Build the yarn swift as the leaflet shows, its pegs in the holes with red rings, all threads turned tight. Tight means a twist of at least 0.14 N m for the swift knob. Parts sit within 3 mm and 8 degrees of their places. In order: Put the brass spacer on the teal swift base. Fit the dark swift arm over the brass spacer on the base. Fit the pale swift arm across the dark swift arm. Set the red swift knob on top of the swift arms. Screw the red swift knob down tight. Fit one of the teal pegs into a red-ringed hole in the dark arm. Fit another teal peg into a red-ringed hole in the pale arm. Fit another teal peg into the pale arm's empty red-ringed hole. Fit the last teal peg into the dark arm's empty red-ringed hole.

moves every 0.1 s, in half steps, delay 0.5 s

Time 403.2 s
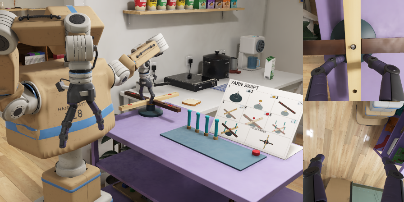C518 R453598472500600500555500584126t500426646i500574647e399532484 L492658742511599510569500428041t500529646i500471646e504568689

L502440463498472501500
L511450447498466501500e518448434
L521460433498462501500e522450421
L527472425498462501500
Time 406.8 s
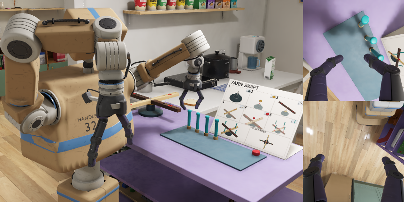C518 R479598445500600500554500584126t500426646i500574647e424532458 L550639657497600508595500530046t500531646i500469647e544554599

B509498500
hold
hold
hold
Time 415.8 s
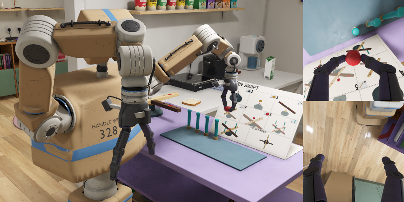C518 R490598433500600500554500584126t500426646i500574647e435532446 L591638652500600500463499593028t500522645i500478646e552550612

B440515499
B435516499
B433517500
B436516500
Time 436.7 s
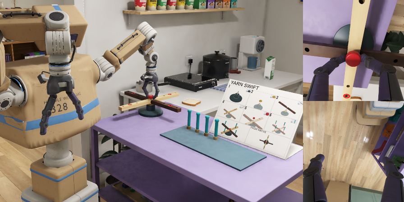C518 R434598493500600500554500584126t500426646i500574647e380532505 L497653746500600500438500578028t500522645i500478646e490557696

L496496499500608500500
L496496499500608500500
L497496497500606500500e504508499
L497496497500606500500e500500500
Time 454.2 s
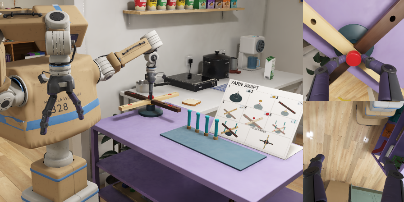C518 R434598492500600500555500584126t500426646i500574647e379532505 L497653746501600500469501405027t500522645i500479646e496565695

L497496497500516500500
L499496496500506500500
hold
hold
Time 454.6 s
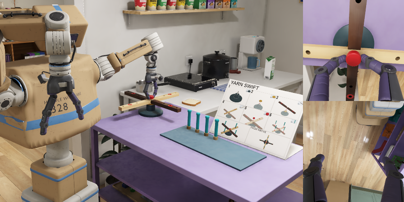C518 R434598493500600500554500584126t500426646i500574647e379532505 L497653747500600500429500430027t500522645i500478646e497566695

Lt500491497i500514495
Lt500499500i500501500
Lt500502500i500498500
Lt500504500i500496500
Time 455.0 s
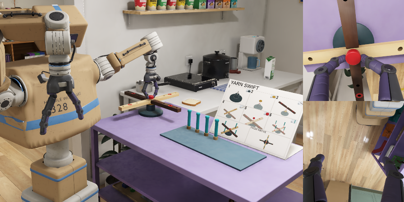C518 R434598493500600500554500584126t500426646i500574647e380532505 L497653747500600500422500438027t500522645i500478646e497566695

hold
hold
Li500498500
Lt500501500
L496496499t500502501
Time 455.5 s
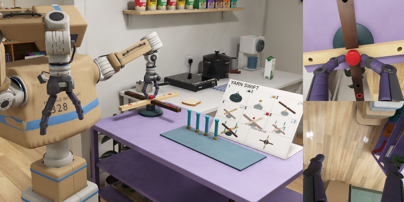C518 R434598492500600500555500584126t500426646i500574647e380532505 L497653746500600500421500438034t500525645i500475647e497566695

hold
hold
hold
L498472499
L498446499t500499500i500501500e488468492
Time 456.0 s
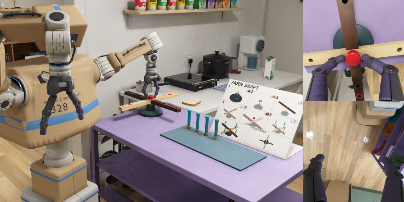C518 R434598492500600500554500584126t500426646i500574647e380532505 L497653746500600500421500438039t500528646i500472647e497566695

L500442494500498500500t500495499i500507499e484458491
L504450487498494499500t500499500i500501500e483456485
L517468463497488497500t500495499i500508498
L534484439495480496500t500501500i500499500
L546494424493474494500
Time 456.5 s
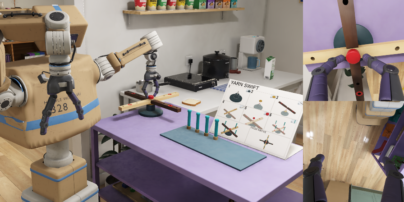C518 R434598493500600500554500584126t500426646i500574647e380532505 L497648746500600500421500438039t500528646i500472647e495563694

L550496418493472494500
L551496414494472492500
L553496413494472492500
L555496414493470490500e503480438
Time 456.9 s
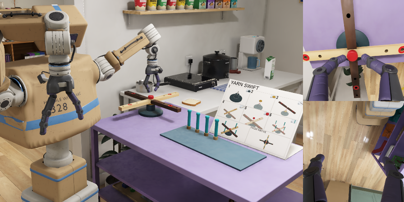C518 R434598493500600500554500584126t500426646i500574647e380532505 L502641739502600498427500432030t500524645i500478646e495556688

L554496417493470490500e497480443
L554496419494472490500e498486441
L558496419494472490500
L560496417495472488500
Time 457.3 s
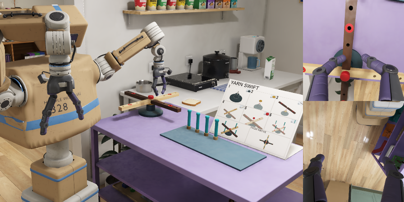C518 R434598492500600500554500584126t500426646i500574647e380532505 L513641721508600495443501418034t500526646i500475646e498553674

L560496419496470486500
L558498425496472486500
L555502430497474489500
L546510446496478491500
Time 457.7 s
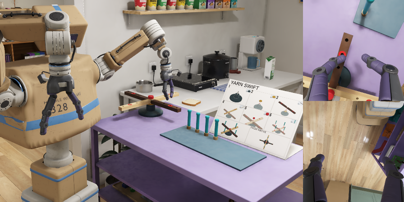C518 R434598492500600500554500584126t500426646i500574647e379532505 L528641701517598494464500407034t500526646i500475646e498549661

L531514465498484491500
L515508483
L504500495
hold
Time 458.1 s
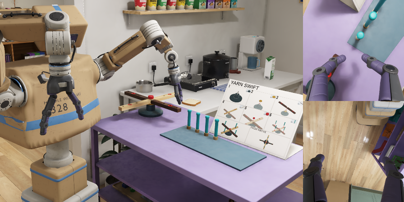C518 R434598492500600500554500584126t500426646i500574647e379532505 L539641687525597496482500402034t500526646i500475646e497550648

hold
L503520503e509510507
L510542503
L512548501
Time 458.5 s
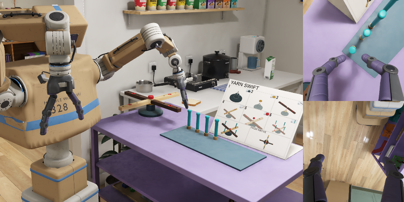C518 R434598492500600500554500584126t500426646i500574647e379532505 L544644682529596497489500401034t500526646i500475646e498552644

L511542499499498498500
L507532498
L502522499
L501510498
hold
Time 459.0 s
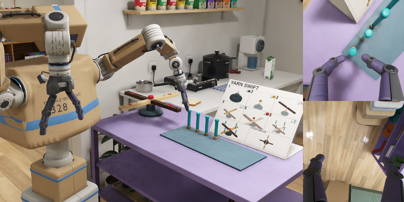C518 R434598492500600500554500584126t500426646i500574647e379532505 L546651683529596497489500401034t500526646i500475646e501556646

hold
Lt500496500i500504500
hold
Lt500496500
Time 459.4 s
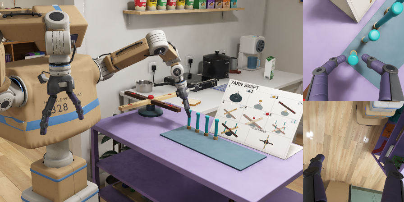C518 R434598492500600500554500584126t500426646i500574647e379532505 L548657682530595497490500401034t500526646i500475646e503560646

Lt500496500i500504500
Lt500496500i500504500
Lt500496500
Lt500496500i500504500
Lt500496500i500504500
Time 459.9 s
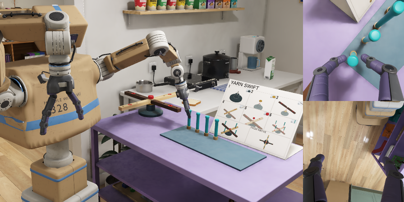C518 R434598492500600500554500584126t500426646i500574647e379532505 L548657682530595497490500401027t500522646i500479646e503560646

Lt500496500i500504500
Lt500496500i500504500
Lt500501500i500501500
Lt500492497i500513495
Lt500483492i500526487
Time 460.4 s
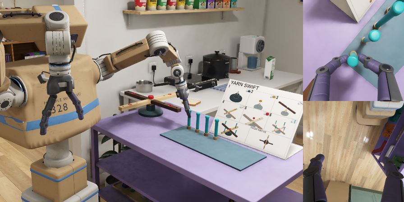C518 R434598492500600500554500584126t500426646i500574647e379532505 L548657682530595497490500401016t500516646i500484646e503560646

Lt500476488i500533481
L498494501
L498486501t500477488i500532481
L498476499
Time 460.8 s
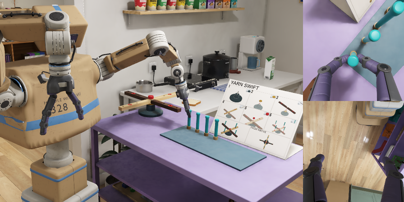C518 R434598492500600500554500584126t500426646i500574647e379532505 L548657682530595497490500401013t500515646i500486646e503560646

L496466499
L496460499
L496456499
L498458499
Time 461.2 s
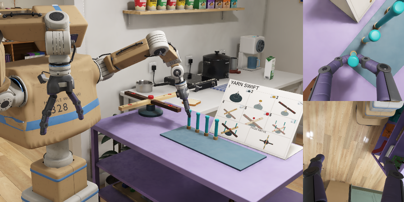C518 R434598492500600500554500584126t500426646i500574647e379532505 L548656683530595497490500401009t500513645i500487646e503560646

L498474501
L498490499
hold
hold
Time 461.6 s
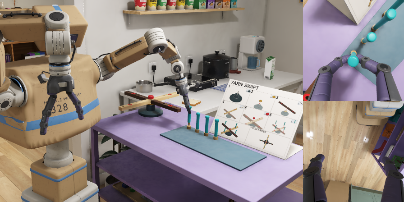C518 R434598492500600500554500584126t500426646i500574647e379532505 L548650682530595497490500401009t500513645i500487646e500555645

L490466507500492500500e486478498
L478438519500482500500e471460498
L459434536500474500500e468458502
L442444552500470500500e471464507
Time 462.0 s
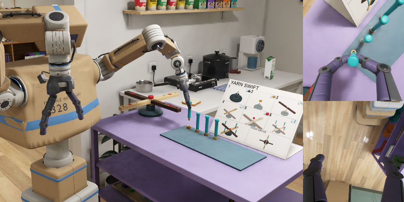C518 R434598492500600500554500584126t500426646i500574647e379532505 L548646682530595497490500401009t500513645i500487646e499554645

L434458567499468502500e475470516
L428468573499468502500
L427476577500468500500
L424480579500468500500
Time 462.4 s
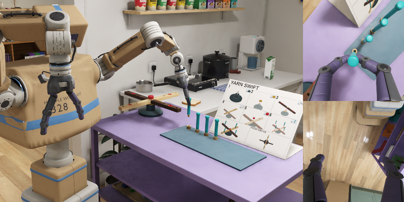C518 R434598492500600500554500584126t500426646i500574647e379532505 L544636687530595500501500400009t500513645i500487646e494547646

L427482577499468502500
L427484577499468502500
L428486580500468500500e485484548
L426486581500468500500
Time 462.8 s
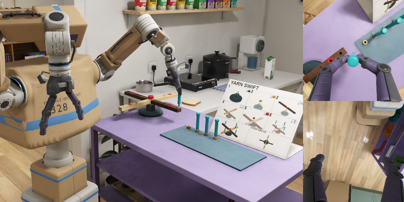C518 R434598492500600500555500584126t500426646i500574647e379532505 L531630700530595506522499402009t500513645i500487646e489541651

L426484581500468500500
L430486580500468500500
L429486582499466502500
L432486581499468502500
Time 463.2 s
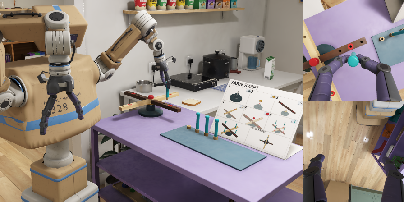C518 R434598492500600500554500584126t500426646i500574647e380532505 L514627719527595512547498412009t500513645i500487646e486538660

L429486582500468500500e497518562
L431488583500468500500e503528563
L431490585500466500500e500534568
L431494585500468500500e492534573
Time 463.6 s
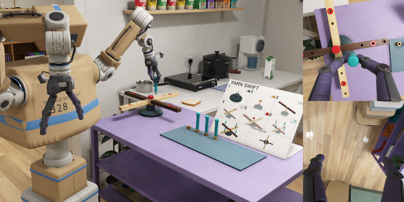C518 R434598493500600500554500584126t500426646i500574647e380532505 L501624734524596517564497423009t500513645i500487646e482536673

L433500583500468500500e484536572
L436510580501468498500e478536571
L448526567502472499500e485544562
L461540551502476501500e495544548
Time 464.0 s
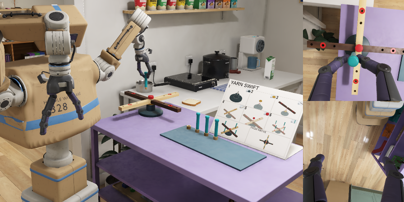C518 R434598493500600500554500584126t500426646i500574647e380532505 L484622755519596521583496444009t500513645i500487646e481541688

L477542529502482501500e506540531
L489534511500488500500e516534517
L495522503500494500500e516526509
L498514499502498501500e510514503
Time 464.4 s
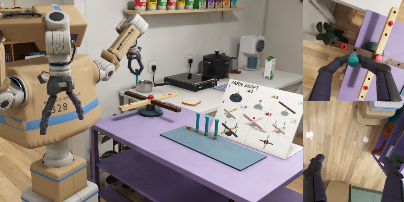C518 R434598493500600500554500584126t500426646i500574647e380532505 L471625772514596524593496464009t500513645i500487646e476549703

L496508499e506506500
hold
hold
hold
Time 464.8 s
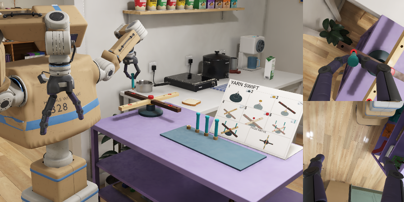C518 R434598492500600500554500584126t500426646i500574647e380532505 L469633776511596525596496473009t500513645i500487646e478556708

L500504500
L504512501
L502514501
L500514500
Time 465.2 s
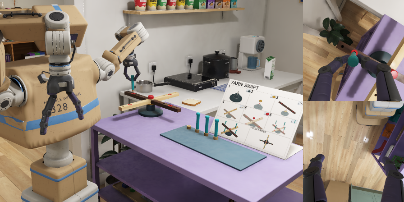C518 R434598493500600500554500584126t500426646i500574647e380532505 L468635776511596526596497473009t500513645i500487646e479557708

L496512499
L496510499
L498506499
hold
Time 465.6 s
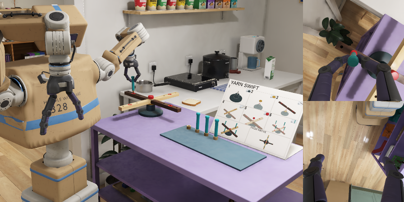C518 R434598493500600500554500584126t500426646i500574647e380532505 L469637776511596526596497473009t500513645i500487646e479558708

L498500499
hold
hold
L498506499
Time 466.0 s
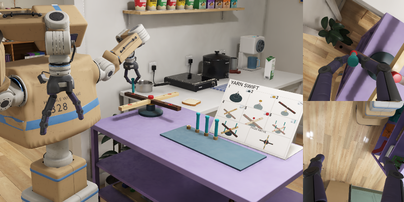C518 R434598492500600500554500584126t500426646i500574647e380532505 L469640776511596526596497473009t500513645i500487646e480559709

L498512499e505516505
L498514499e509522507
L498516499e507518506
L498518499e504516507
L497520497
hold
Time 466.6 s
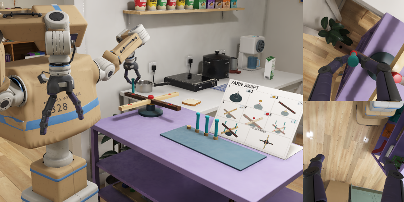C518 R434598492500600500554500584126t500426646i500574647e380532505 L469640776511596526596497473009t500513645i500487646e481561709

hold
hold
L500506500
L500500500
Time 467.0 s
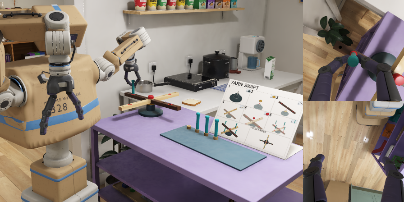C518 R434598492500600500554500584126t500426646i500574647e380532505 L469643776511596527596497473009t500513645i500487645e482563710

L501496498
L501492498t500484492i500526487
L501492498t500494498i500509497
Lt500501500i500499500
Lt500503500i500497500
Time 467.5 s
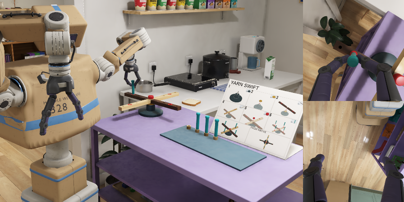C518 R434598492500600500554500584126t500426646i500574647e380532505 L469643776510596527596497473009t500512645i500487645e482563710

Lt500505500i500496500
Lt500511500i500490500
hold
Lt500507501
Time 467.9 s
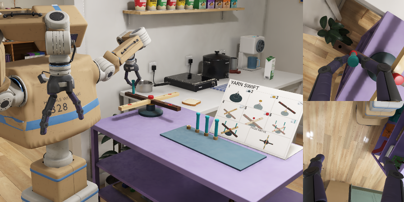C518 R434598493500600500554500584126t500426646i500574647e380532505 L470642776511596526596497473011t500513645i500486646e482563709

hold
hold
L496492499
L494470492i500500501
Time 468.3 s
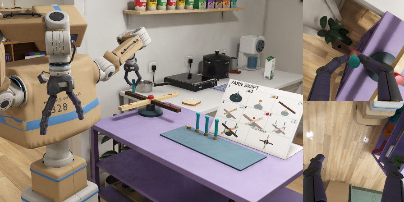C518 R434598493500600500554500584126t500426646i500574647e380532505 L470642775511596526596497473026t500522645i500479646e482562709

L492448485
L497438482501504498500
L507440483501508498500e494462476
L536454481504514499500e506462464
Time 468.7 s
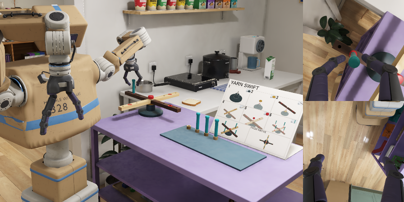C518 R434598493500600500554500584126t500426646i500574647e380532505 L470641775511596526596497473035t500526646i500475646e482562709

L567470477507520498500
L587482470507524498500
L597490465509526496500
L598500461510528494500
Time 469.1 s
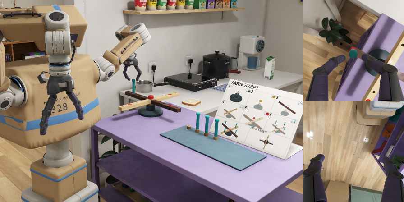C518 R434598492500600500554500584126t500426646i500574647e380532505 L471629772512596527595496469035t500526646i500474647e481556705

L595504456508528494500
L591508450508526494500e526492445
L588510444508528494500e523490440
L586510437508528494500e525500439
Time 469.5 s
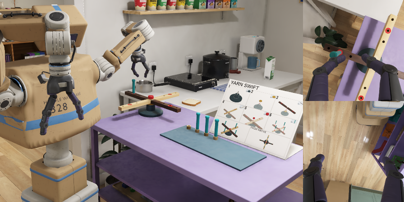C518 R434598493500600500554500584126t500426646i500574647e380532505 L491626765519593530588497453035t500526646i500475647e488553695

L580512435508526494500
L576514428508526492500
L571514422507526491500
L564514418507526491500
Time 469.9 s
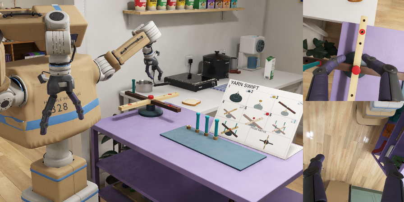C518 R434598493500600500554500584126t500426646i500574647e380532505 L509628756527591531578498437035t500526646i500475647e495552683

L557516414507526491500
L550516410505526491500
L545516405505526491500
L540516401505526491500
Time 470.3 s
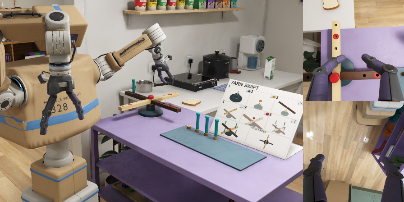C518 R434598492500600500554500584126t500426646i500574647e380532505 L528632739539587530563499422035t500526646i500475647e501555669

L532516401505526491500e496510426
L527518397505526489500e491510429
L520516398503524488500
L512516396503524490500
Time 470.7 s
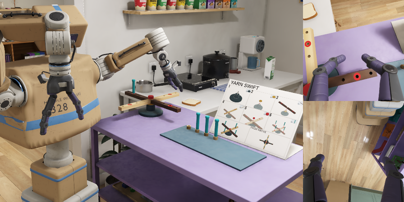C518 R434598492500600500554500584126t500426646i500574647e379532505 L538636722548584526549499413035t500526646i500475647e503559654

L509518394503524490500
L504520397503524490500
L502518405501522490500
L503518422501520490500
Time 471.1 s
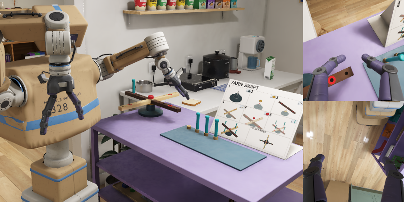C518 R434598492500600500554500584126t500426646i500574647e379532505 L545640700558579520532500405035t500526646i500475647e502561639

L503518445500514494500
L502512471499508496500
hold
hold
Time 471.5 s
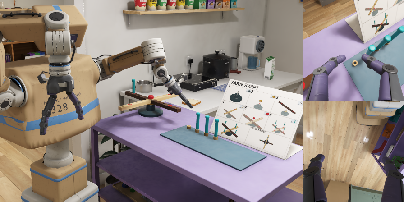C518 R434598492500600500554500584126t500426646i500574647e379532505 L547645676567574510514500401035t500526646i500475647e498566624

hold
hold
hold
L499496502
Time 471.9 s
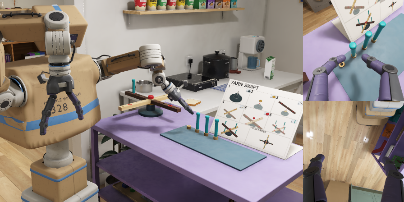C518 R434598492500600500554500584126t500426646i500574647e379532505 L548648670569572506509500400035t500526646i500475647e496570620

L499496504
L499496504
hold
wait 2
L514514502
